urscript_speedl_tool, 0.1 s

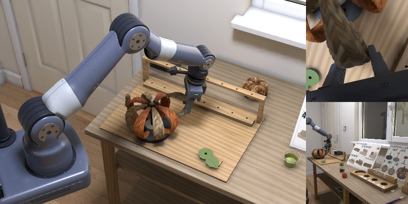R 101 1266 1346, -21 98 -1, -7 0 100, 40. Base. Camera 2115, -1 68 73, 100 2 0

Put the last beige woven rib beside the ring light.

speedl(in_tool([0.107, 0.006, 0.044, 0.09, -0.01, -0.42]), a=5)
rq_move(186)
set_base([0.000, 0.000, 0.00])
